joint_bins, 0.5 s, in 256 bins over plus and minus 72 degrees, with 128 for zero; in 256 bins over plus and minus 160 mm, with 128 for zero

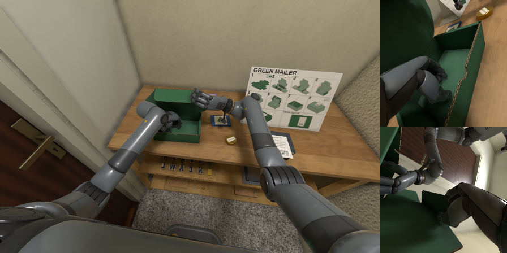R joints 41 5 1 56 119 -85 -158, 643 57 214, 51 85 13, -79 41 45, 21, tips 18 33 122, 26 71 125, 6 71 124, -15 69 121. L joints 16 23 -18 99 35 -69 -11, 590 165 19, 0 0 -100, -80 60 0, 34, tips 17 -22 124, 26 -72 125, 6 -72 124, -15 -72 121. Torso joints 685. Base. Head 8 50. Camera 123 10 616, 64 9 -77, 14 -99 0

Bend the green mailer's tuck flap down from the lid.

120 132 128 141 130 130 144 128 128 119 127 128 133 128 128 132 128 128 132 128 128 128 128 128 128 128 128 94 128 128 128 128 128 128 128 128 128 128 128 128 128 128 128 128 128 128
